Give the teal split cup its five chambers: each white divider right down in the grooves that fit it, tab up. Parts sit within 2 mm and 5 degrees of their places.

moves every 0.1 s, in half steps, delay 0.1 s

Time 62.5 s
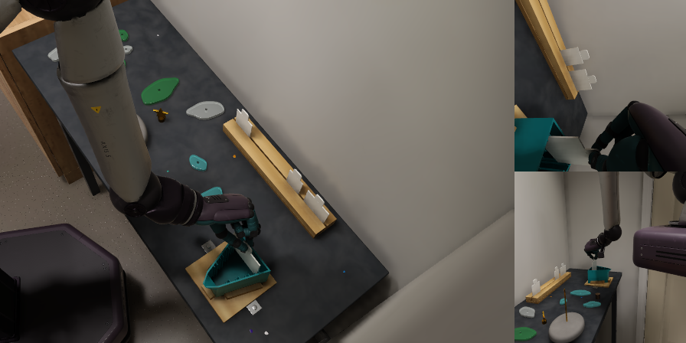C561 R517711326547575453579488560000t515539624i517552625m506545565r490541559l479541553e460588349

R498550499
R498542499
R498532499t500506499i501495499
R497518497t500502500i500498500
R494508498t500499500i500501500
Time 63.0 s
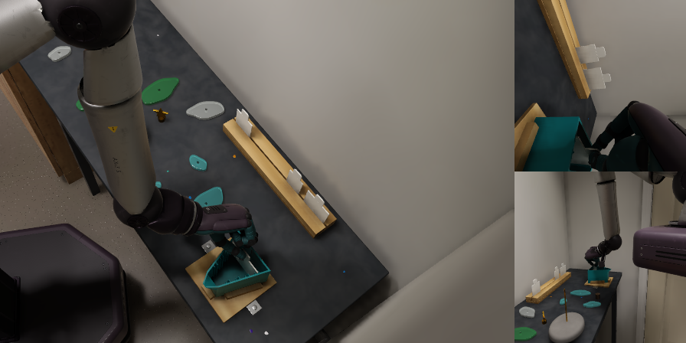C561 R517721325547575453579488560000t515539624i516553626m506545565r490541559l479541553e465597349

Rt500497500i500502500
Ri500502499
Ri499503500
Ri499503500
Rt500501499i499504499
Rt500501500i499505499
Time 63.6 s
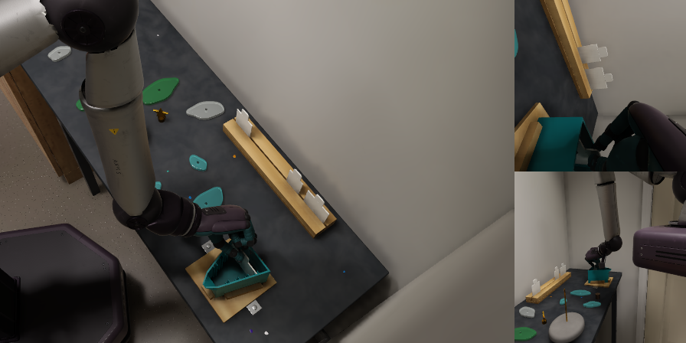C561 R517722325547575454579488560000t515536625i516553626m506545565r490541559l479541553e466598349

Ri500503498
R498494499i500501500
R498484499i500501501m500499503r500500502l500499502
R503468500t500495500i499505501m500499504r500500504l500499504
R506452502
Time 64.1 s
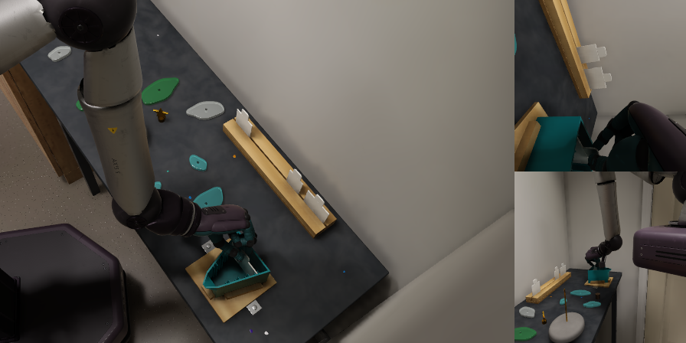C561 R517720325547575453579488560000t515537625i516557625m507544567r490541560l479540554e466598349

R524450515503500503500m500500502r500500503l500499504
R550458533507498504500m500500502r500500502
R577472554510498506500i500501500m500500502r500500502
R592484567512498508500m500500502r500500502
R600490574510498506500m500500502
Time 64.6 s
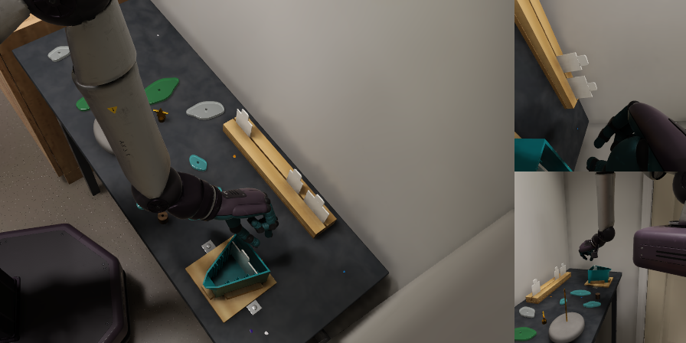C561 R526712332545578457579487560005t515532624i516561625m507544571r490541564l478539559e461590349

R601492575509498505500m500500502r500499501
R594494574507498504500m500500502r500499501
R585496569506498502500
R570496556m500500501
R555498543
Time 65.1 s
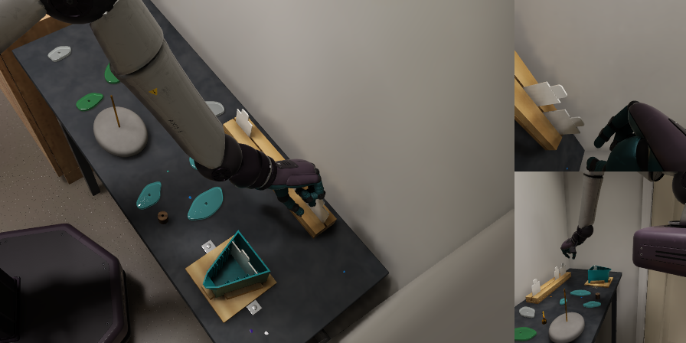C561 R547712348543582462579487560005t515532624i516561625m507544573r490540566l478539559e462593353

R536498529
R518498513
hold
R500498500
hold
hold
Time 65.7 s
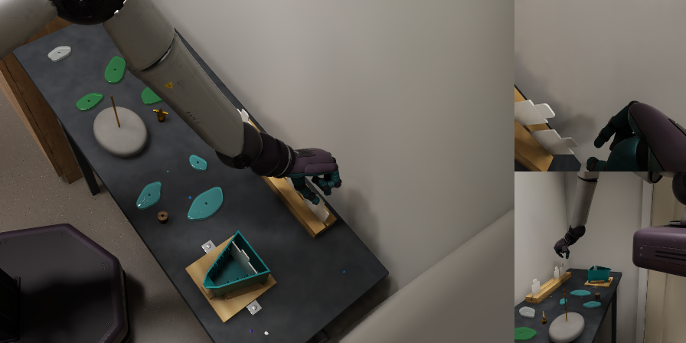C561 R553711353543582462579487561005t515532624i516561625m507544574r490540566l478539559e463596356

R505510507502500501500
R511524515
R511540515
R506548511503502500500
R502544504
R500534500501500498500
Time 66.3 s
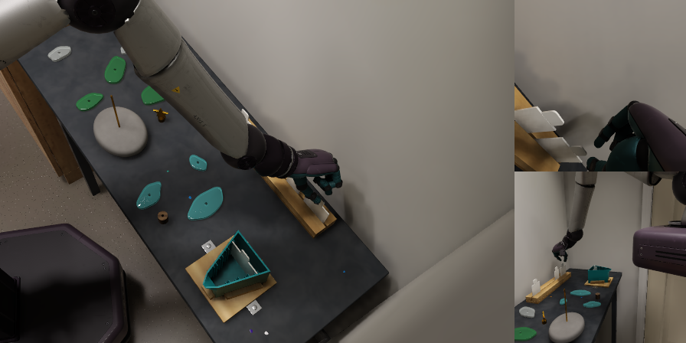C561 R555717355542583463579487560005t515532624i516561625m507544574r490540566l478539559e465602358

R498520499
hold
hold
Rt500505500i500495500
hold
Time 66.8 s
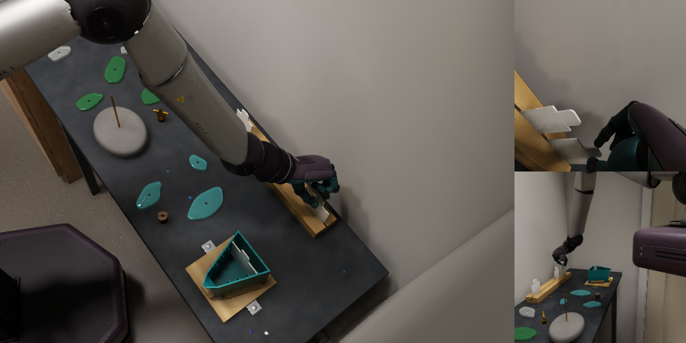C561 R555722356542583463579486560005t515532624i516561625m507544574r490540566l478539559e467606358

Rt500505500i501495500
Rt500505500i501494500
Rt500505500i501495500
Rt500505500i501495500
Rt500503499i500496499
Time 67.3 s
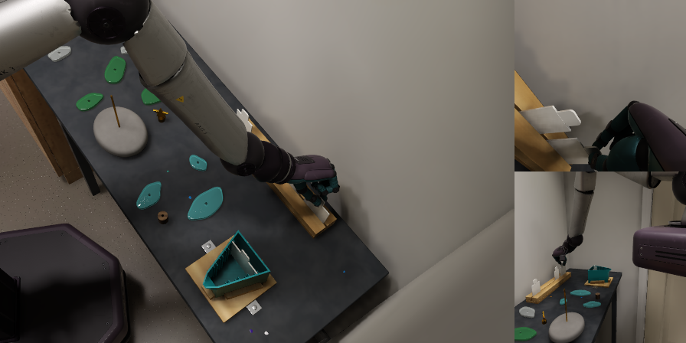C561 R555722356542583463579486560000t515539625i516554626m507544574r490540566l478539559e467606358

Rt501506497i501492497m500500498r500501498l501501499
Ri501493497m500500497r500500497l501501497
Rt501511497i501493498m500500497
Rt501511497m500500497r500500497
Rm500500497r500500497l500500498
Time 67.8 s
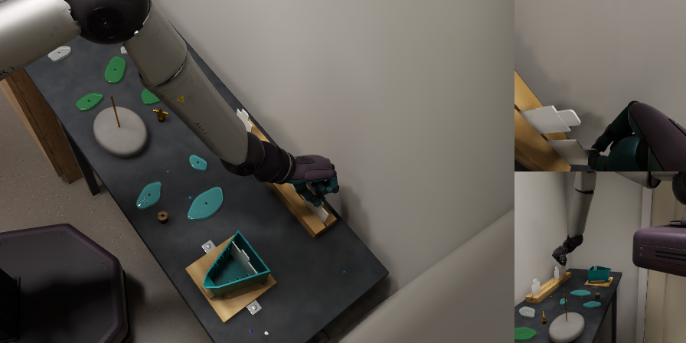C561 R555722356542583463579486560000t515537625i517550625m507544571r490540563l479540557e467606358

hold
R498492499m500500497r500500497l500500498
R498480499
R497458497
R494436495m500501498r500501499l500501499
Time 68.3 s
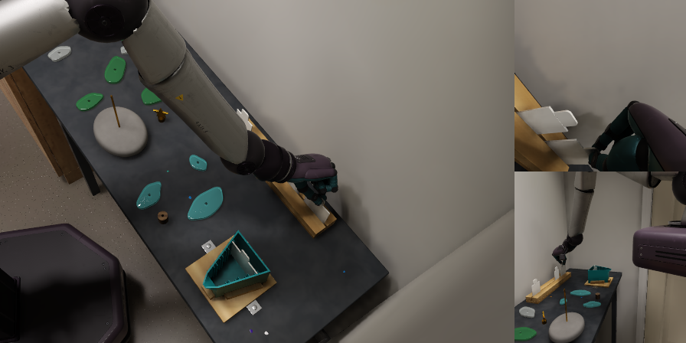C561 R555720356543583463579486560000t515539625i517552626m507544567r490540559l479540554e466605358

R479422482
R452418461
R428422440502500501500
R410430427
R401442419503500503500
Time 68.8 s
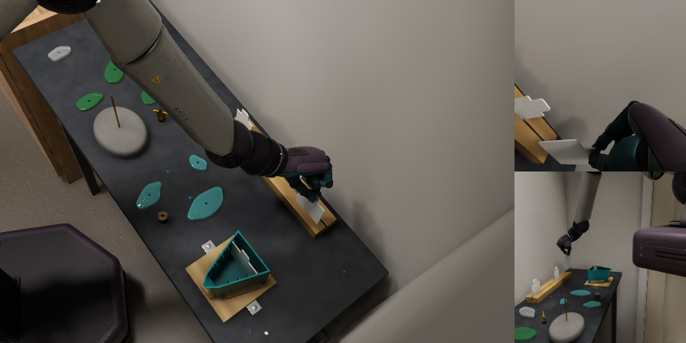C561 R547704349543583463579486560000t515539625i517552626m507545565r490541559l478541553e460590353

R395452416
R392462414
R392472414503500503500
R398490419
R412512431502500504500e488486441
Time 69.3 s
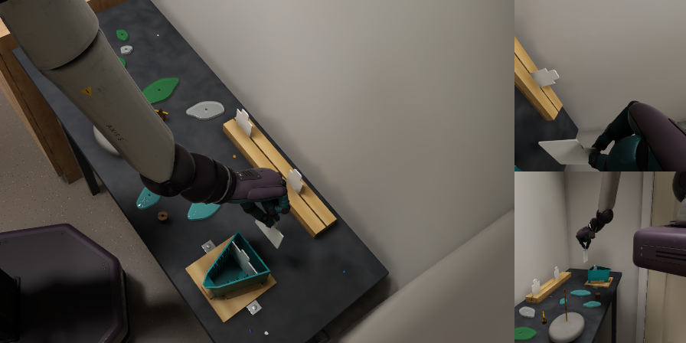C561 R525695331542584465579486560000t515539625i517552626m507545565r490541559l478541553e450574339

R434530448e506506457
R460538467
R479534484
R490520494
hold
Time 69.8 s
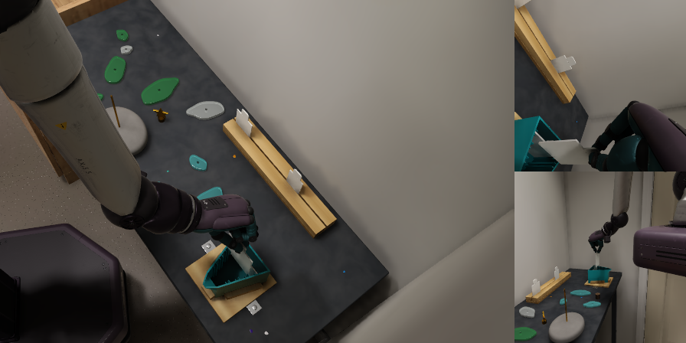C561 R514701322540585465579487560000t515539625i517552626m507545565r490541559l478541553e451575331

hold
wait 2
R500502497503502500500
R500506497503504500500
R503510497503504500500
R503510497
